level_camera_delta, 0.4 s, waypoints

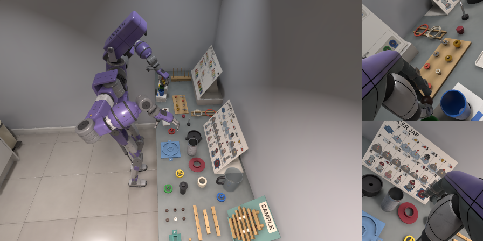R -47 877 795, 0 100 0, 100 0 9, 96, tips 15 -12 123, 21 106 124, 4 106 125, -13 107 122. L -97 1077 1447, 0 100 0, -94 0 34, 12, tips 15 -32 124, 24 -59 126, 6 -59 125, -10 -42 59. Base. Camera 2070, 3 72 69, 100 -4 0

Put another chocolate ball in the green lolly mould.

R500499500500500500500 L482520532501499500488t501495499i499504499m501501499r500500500 B500500500
